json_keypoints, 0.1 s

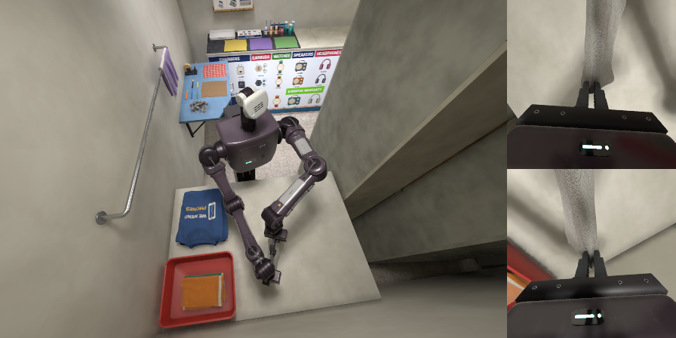R 670 -160 157, 19 9 -98, 63 76 19, 8. L 525 -47 158, 19 9 -98, -63 -76 -19, 9. Base. Camera 656 -226 1212, -48 20 -85, 40 92 -2
{"right": {"points": [647.3, -170.9, 274.4, 661.2, -170.3, 154.3, 678.9, -148.9, 159.9]}, "left": {"points": [502.2, -57.5, 275.5, 516.3, -58.0, 155.5, 534.2, -36.4, 160.9]}, "base": [0.0, 0.0, 0.000]}

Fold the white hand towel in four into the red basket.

{"right": {"points": [645.9, -172.3, 292.9, 667.4, -166.2, 174.3, 684.1, -149.5, 180.8]}, "left": {"points": [509.6, -51.7, 292.9, 530.5, -46.1, 174.1, 547.9, -28.7, 180.8]}}
